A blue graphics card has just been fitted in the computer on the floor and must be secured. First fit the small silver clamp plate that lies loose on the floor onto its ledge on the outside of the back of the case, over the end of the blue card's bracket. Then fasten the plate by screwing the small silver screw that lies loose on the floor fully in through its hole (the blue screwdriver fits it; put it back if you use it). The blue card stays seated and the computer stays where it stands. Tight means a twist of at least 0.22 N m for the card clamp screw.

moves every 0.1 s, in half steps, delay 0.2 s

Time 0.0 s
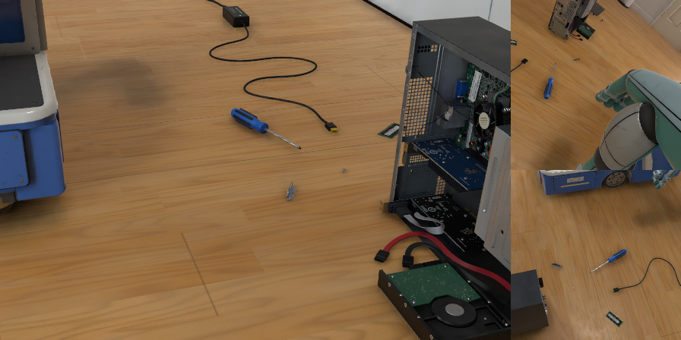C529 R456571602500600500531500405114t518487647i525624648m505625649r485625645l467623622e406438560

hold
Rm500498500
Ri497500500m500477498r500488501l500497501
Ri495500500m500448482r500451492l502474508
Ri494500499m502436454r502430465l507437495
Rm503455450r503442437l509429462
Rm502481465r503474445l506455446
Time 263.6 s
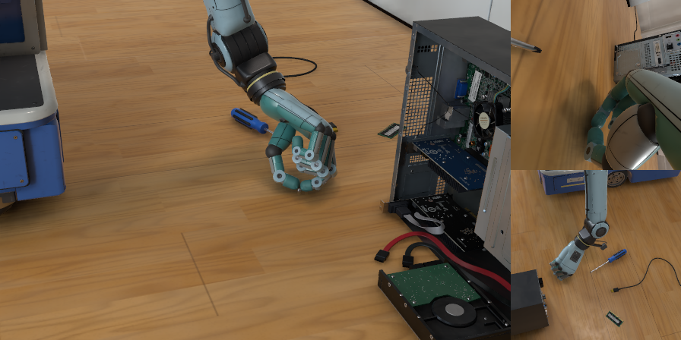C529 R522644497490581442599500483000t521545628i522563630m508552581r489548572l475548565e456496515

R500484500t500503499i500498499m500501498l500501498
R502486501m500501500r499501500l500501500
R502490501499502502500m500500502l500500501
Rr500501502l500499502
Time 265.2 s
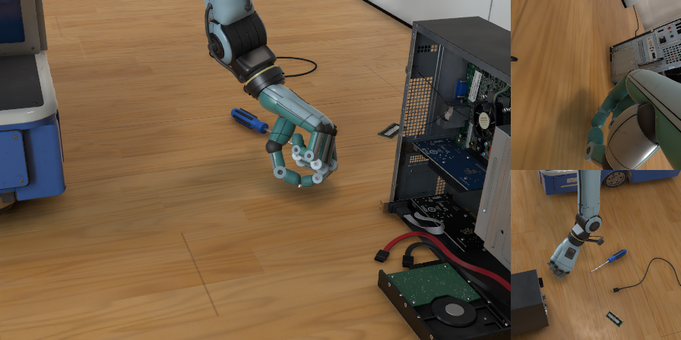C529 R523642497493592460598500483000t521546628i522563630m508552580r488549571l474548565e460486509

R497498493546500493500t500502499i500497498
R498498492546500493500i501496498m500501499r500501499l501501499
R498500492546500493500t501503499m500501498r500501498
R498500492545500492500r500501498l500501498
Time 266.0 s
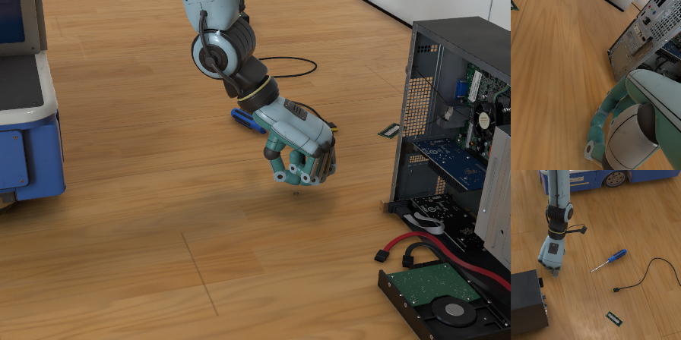C529 R523643497501600506599500483000t521547627i523561629m508553577r488551569l474549563e450485489

R498502492545500492500r500499502l501499502e508518441
R497504493546500491500m500500502r500499502e519520443
R499504494547500492500t500501500m500500502e519526443
R499504494547500492500i500499500r500500501
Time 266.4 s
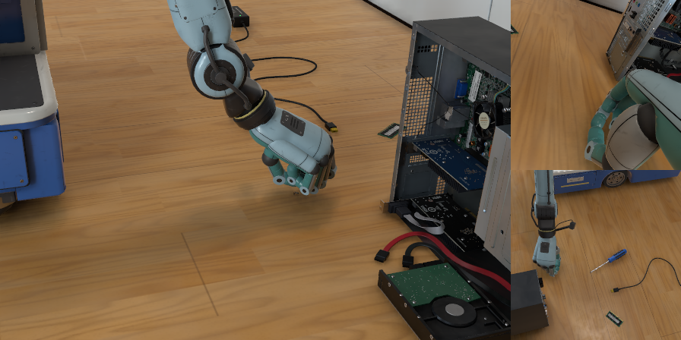C529 R522643497505596528599500483000t521547627i523561629m508553579r488549571l475548564e449488480

R498506496545500492500i500499499l500500501
R498508496539500494500
R499510497534500495500t500502499i500498499
R499510497524500496500
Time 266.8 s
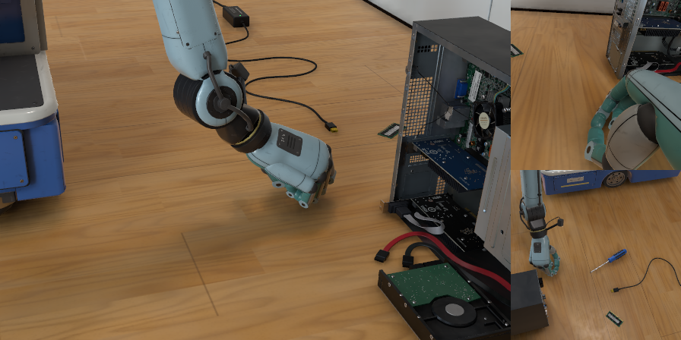C529 R522643497508587549598500483000t521546628i523561629m508552581r488549572l474548565e451493472

hold
R500502500
hold
hold
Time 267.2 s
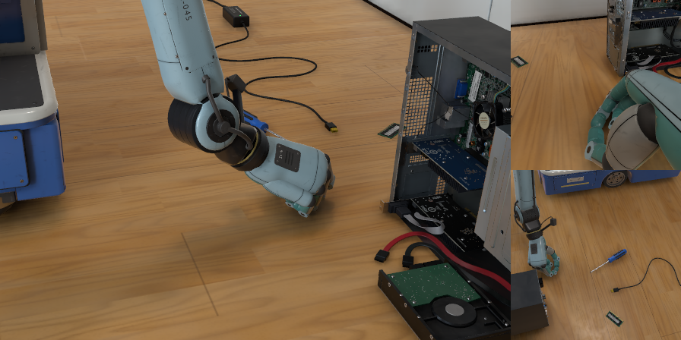C529 R522644497510581558599500483000t521547627i523561630m508552581r488550572l474548565e450498469

hold
R500500500
R500502500
hold
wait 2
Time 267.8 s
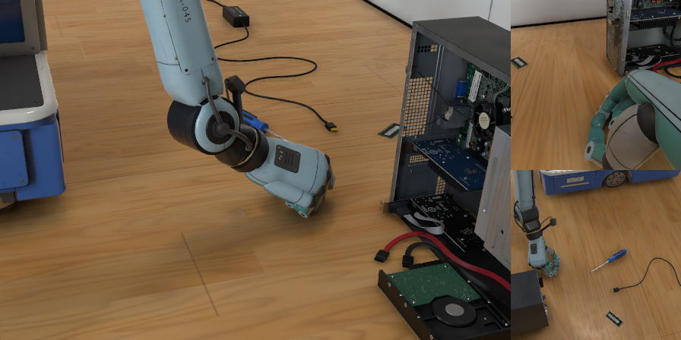C529 R522644497510581558599500483000t521547627i523561630m508552581r488550572l474548565e450498469

hold
hold
hold
R500500500
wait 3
R500500500
